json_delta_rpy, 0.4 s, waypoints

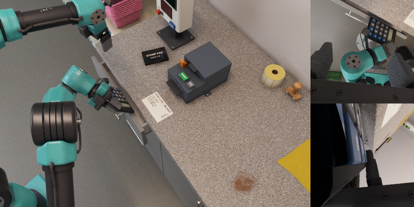R 529 142 44, 20 -82 -54, 76 -21 61, 14. L 622 286 251, 0 0 -100, 0 -100 0, 94. Camera 254 -388 1001, 35 38 -86, 67 -74 -6

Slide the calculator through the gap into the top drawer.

{"right": {"position": {"x": 9.9, "y": -2.8, "z": -12.3}, "rotation": {"roll": 0.2, "pitch": -0.2, "yaw": 0.1}, "grip": 0.00}, "left": {"position": {"x": 0.0, "y": 0.0, "z": 0.1}}}
